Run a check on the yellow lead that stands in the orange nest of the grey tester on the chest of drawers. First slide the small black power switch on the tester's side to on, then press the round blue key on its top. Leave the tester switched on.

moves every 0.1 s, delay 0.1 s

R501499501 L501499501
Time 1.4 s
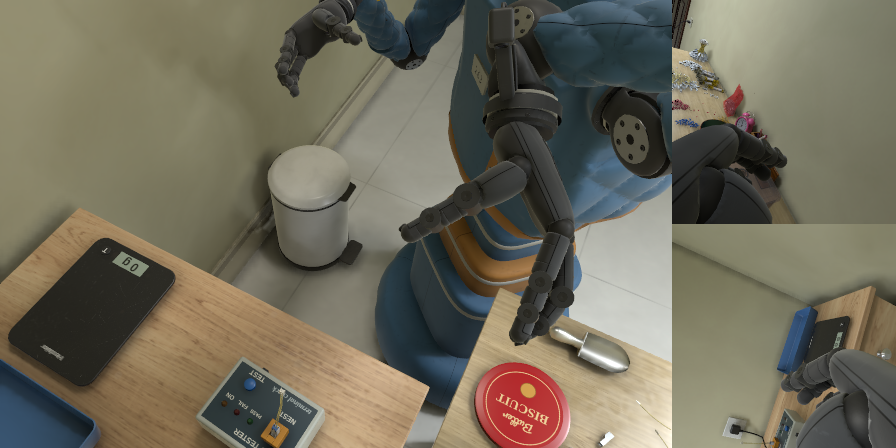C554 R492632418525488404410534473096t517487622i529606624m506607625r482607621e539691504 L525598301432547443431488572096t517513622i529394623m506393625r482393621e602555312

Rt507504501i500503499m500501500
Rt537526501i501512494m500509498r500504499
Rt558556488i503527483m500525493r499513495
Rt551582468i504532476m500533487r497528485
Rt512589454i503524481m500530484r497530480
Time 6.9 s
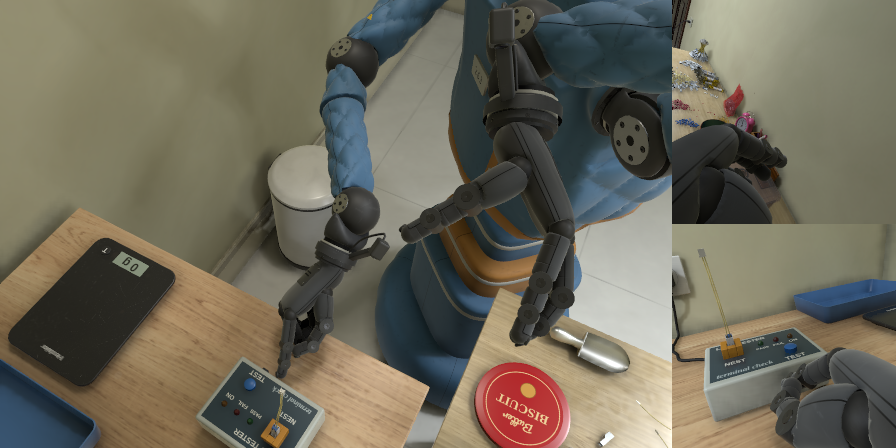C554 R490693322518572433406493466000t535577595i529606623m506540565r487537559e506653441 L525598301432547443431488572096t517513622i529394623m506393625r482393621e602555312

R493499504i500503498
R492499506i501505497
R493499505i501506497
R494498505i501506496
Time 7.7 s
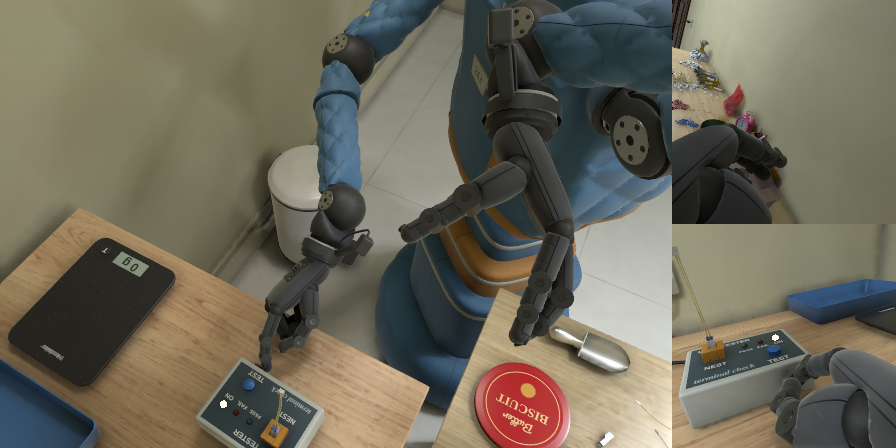C554 R485693325518572433406493466000t535577595i529608621m506540565r487537559e504652443 L525598301432547443431488572096t517513622i529394623m506393625r482393621e602555312

Ri501507496
Ri501506498
R502492503i501509496
R504485504i500503500
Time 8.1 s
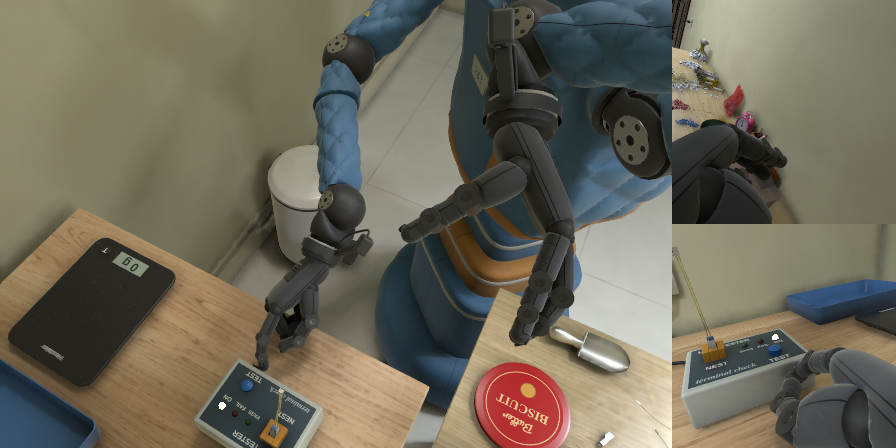C554 R485693325518572433406493466000t535577595i530611618m506540565r487537559e504652443 L525598301432547443431488572096t517513622i529394623m506393625r482393621e602555312

R503480503i500501501
R501477499i500498502e493483498
R495479490i500497503e496476488
R490482482i500496503e504478479
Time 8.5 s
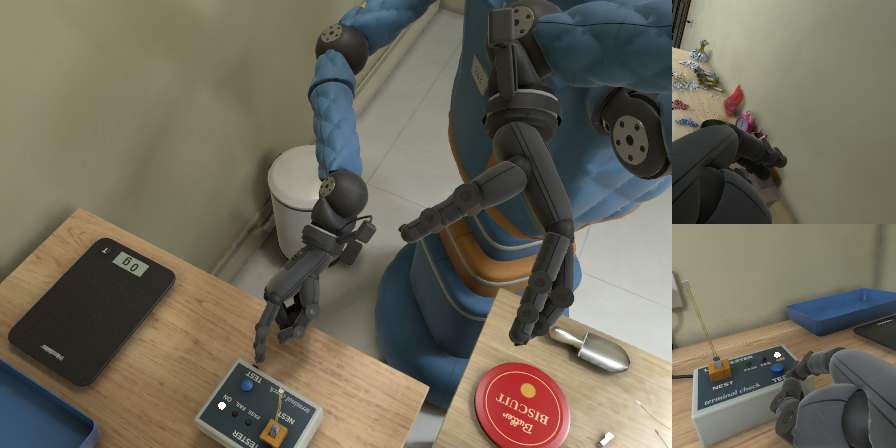C554 R485684324518572433406492467000t535577595i530614618m506540565r487537559e501648444 L525598301432547443431488572096t517513622i529394623m506393625r482393621e602555312

R489491481e511486478
R491498485
R494505491i500499500
R497509497
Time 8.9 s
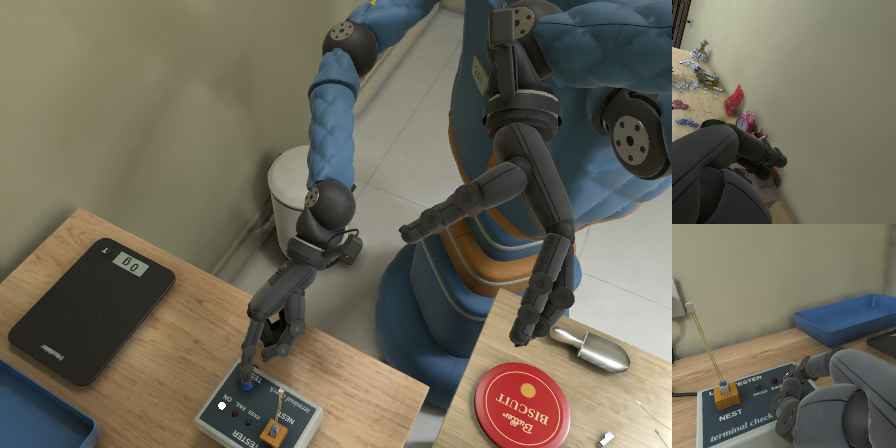C554 R481682316518572433406493466000t535577595i530610621m506540565r487537559e504641435 L525598301432547443431488572096t517513622i529394623m506393625r482393621e602555312

R500511500
R501509501
R501505502
R501502502
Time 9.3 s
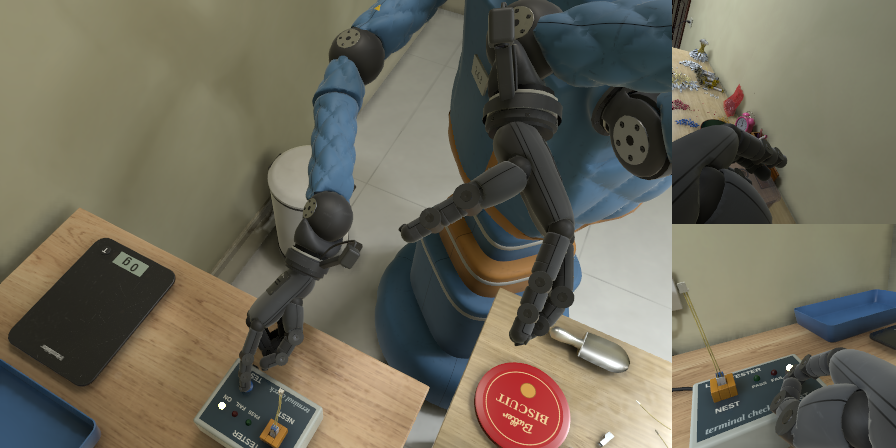C554 R480686316518572433406492466000t535577595i530611620m506540565r487537559e507643433 L525598301432547443431488572096t517513622i529394623m506393625r482393621e602555312

hold
Ri500498501
R501500502
R501492502
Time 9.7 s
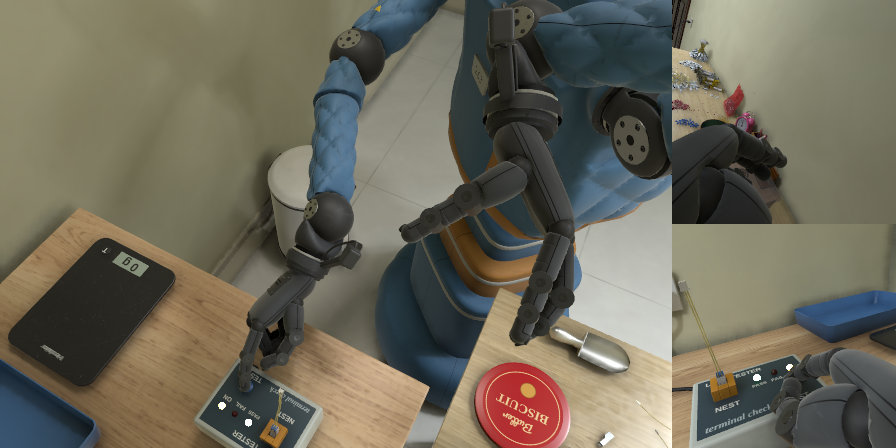C554 R480687316518572433406492466000t535577595i530611620m506540565r487537559e507643433 L525598301432547443431488572096t517513622i529394623m506393625r482393621e602555312

R501483504
R505472510i500498501
R510464518i500499500
R514463527i500501500
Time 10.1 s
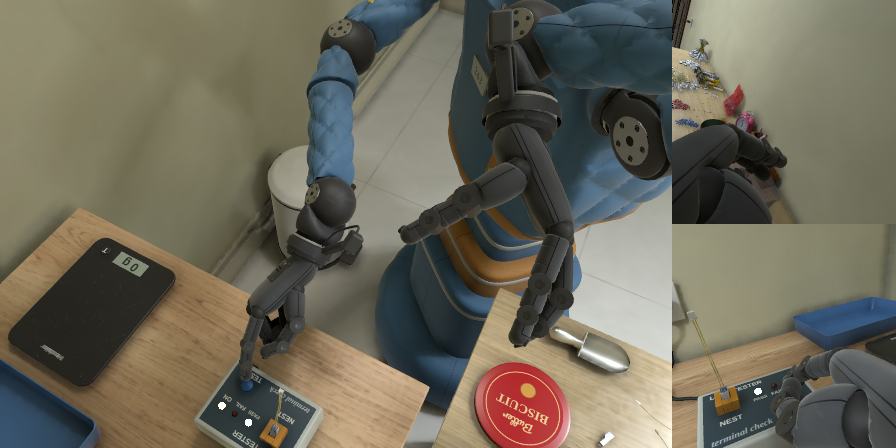C554 R482678318518572433406492467000t535577595i529609621m506540565r487537559e504641436 L525598301432547443432488572096t517513622i529394623m506393625r482393621e602555312

R517465532
R517470531e480482527
R516477527e484480522
R512485521
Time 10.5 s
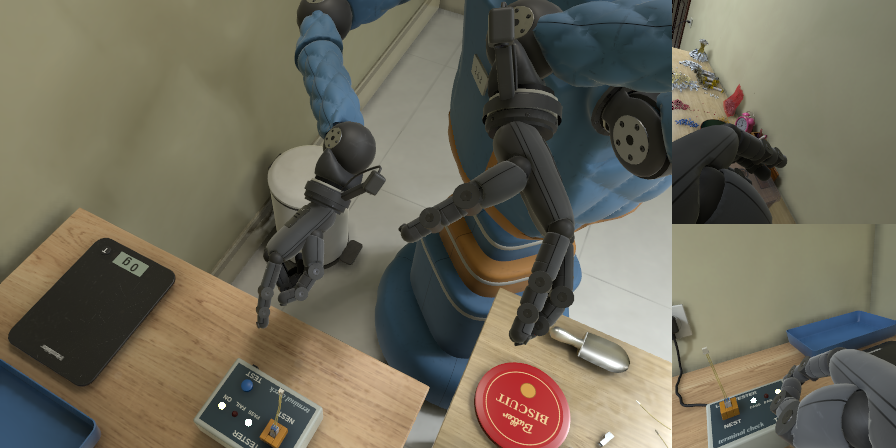C554 R488664331518572433406492467000t535577595i530610621m506540565r487537559e494635448 L525598301432547443432488572096t517513622i529394623m506393625r482393621e602555312

R507491514
R503495507
hold
hold
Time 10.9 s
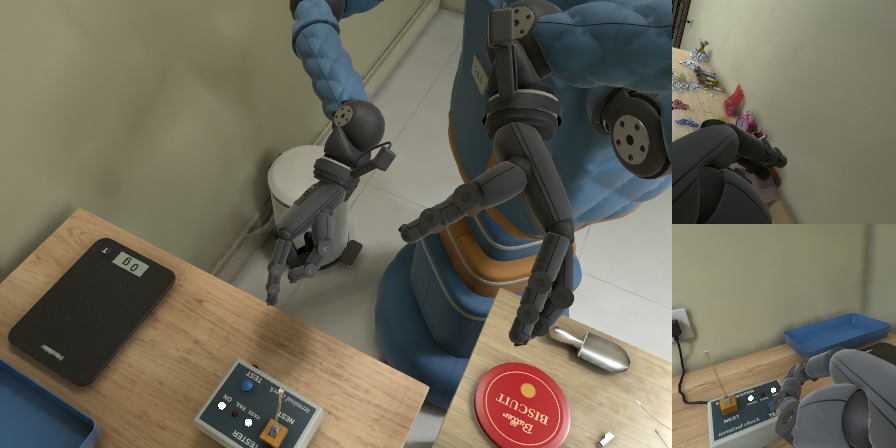C554 R491662336518572433406493467000t535577595i530610621m506540565r487537559e491631453 L525598301432547443431488572096t517513622i529394623m506393625r482393621e602555312

hold
Rt500498502i500499500m500500501
Rt499484516i500499501m500498512r500499505
Rt494458529i500497502m500511540r501499527
Rt487432527i500497502m500542555r499521554
Rt486432514i500496502m500565545r496556556
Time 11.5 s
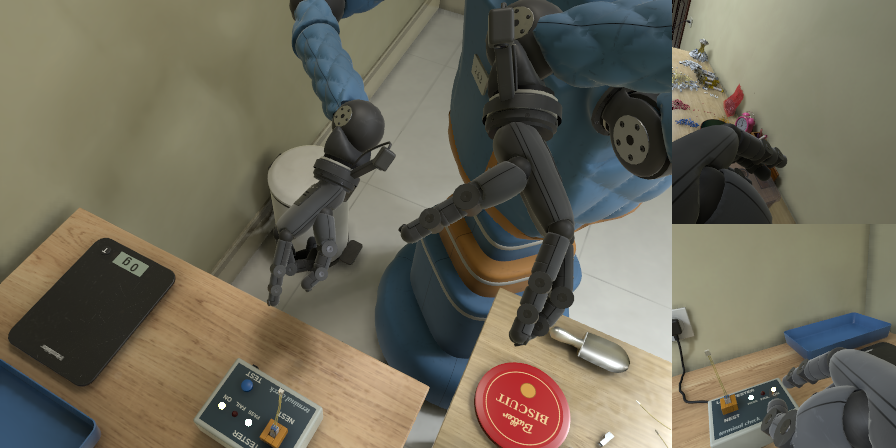C554 R491662336518572433406493467006t533552617i529609622m506541591r488534576e491631453 L525598301432547443432488572096t517513622i529394623m506393625r482393621e602555312

Rt487447500m500556521r494569534
Rm500531503r496545509
Rm500512499r498518499
Rr499509498
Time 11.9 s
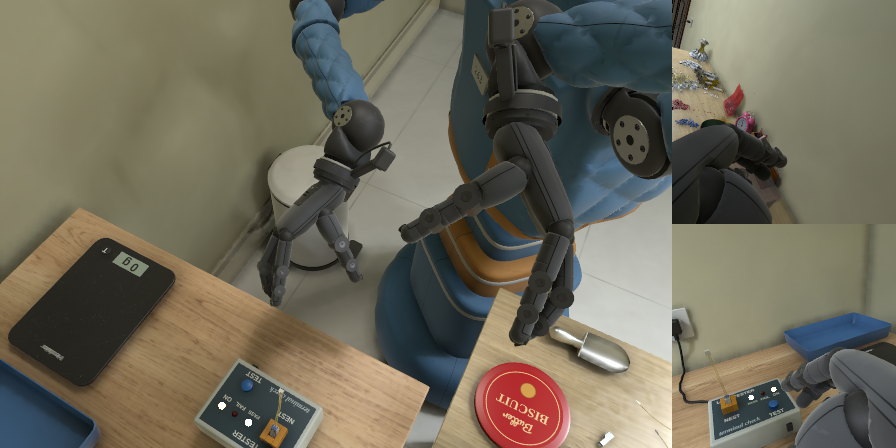C554 R491662336518572433406493467096t518490623i529606623m506604625r483599623e491631453 L525598301432547443431488572096t517513622i529394623m506393625r482393621e602555312

hold
hold
hold
hold
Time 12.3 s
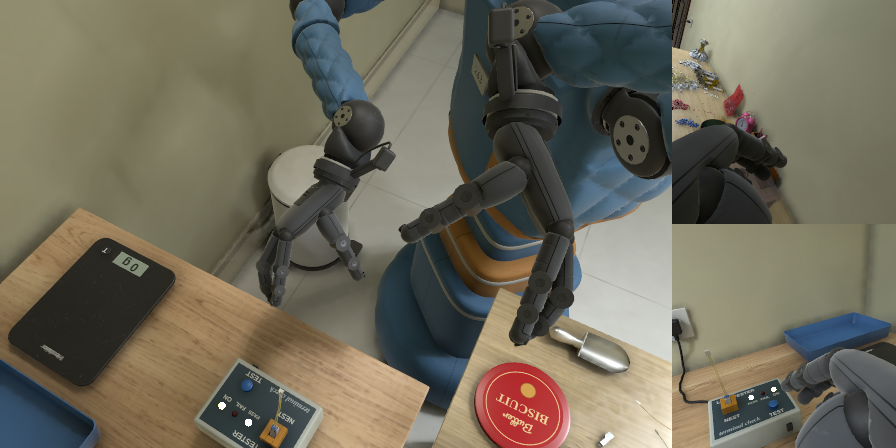C554 R491662336518572433406493467096t518488622i529606623m506607624r482607621e491631453 L525598301432547443431488572096t517513622i529394623m506393625r482393621e602555312

hold
hold
hold
hold
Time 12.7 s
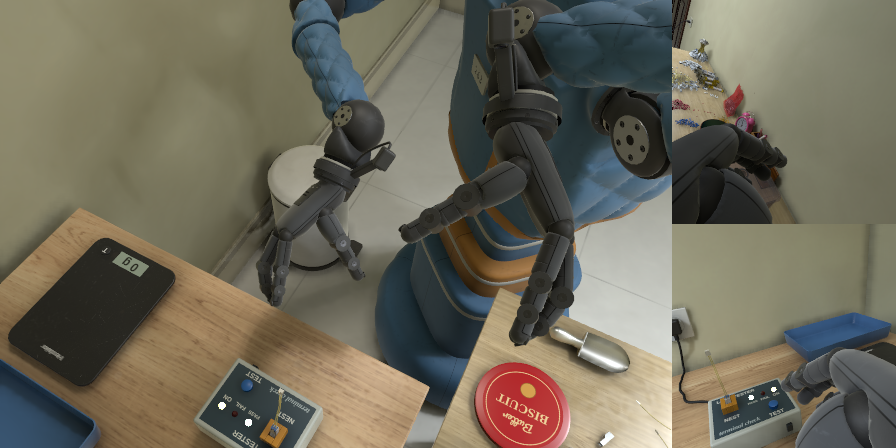C554 R491662336518572433406493467096t518488622i529606623m506607624r482607621e491631453 L525598301432547443431488572096t517513622i529394623m506393625r482393621e602555312

hold
hold
hold
hold
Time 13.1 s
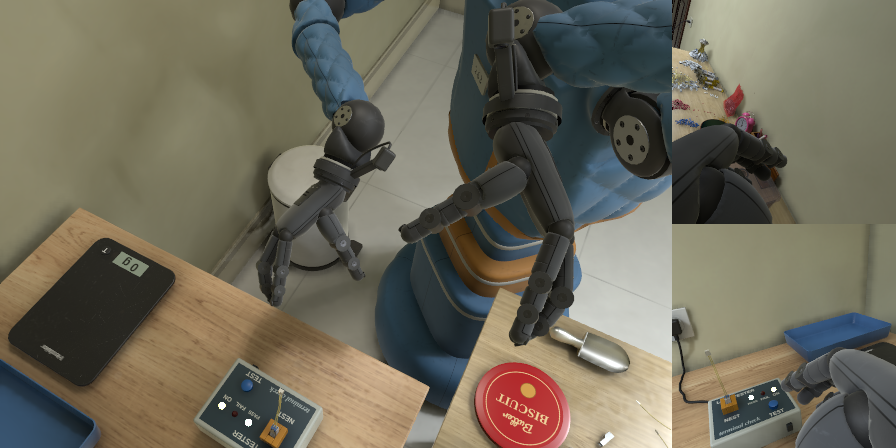C554 R491662336518572433406493467096t518488622i529606623m506607624r482607621e491631453 L525598301432547443431488572096t517513622i529394623m506393625r482393621e602555312

done
